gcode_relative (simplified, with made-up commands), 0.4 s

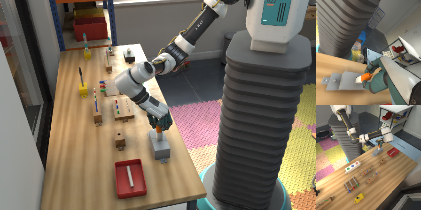R 415 -361 119, 0 1 -100, -20 98 1, 21, tips 15 29 124, 23 64 126, 6 65 126, -10 40 66, -21 39 59. Base. Camera 1201 -44 804, -76 -31 -57, -37 93 -1

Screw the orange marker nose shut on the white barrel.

G91 G1 X-1.4 Y-0.5 Z1.2 A0.0 B-0.1 C0.0 S2.0
M100 (thumb) 0.0 3.5 -0.7
M100 (index) 0.0 -2.6 0.1
M100 (middle) 0.0 -2.1 -0.7
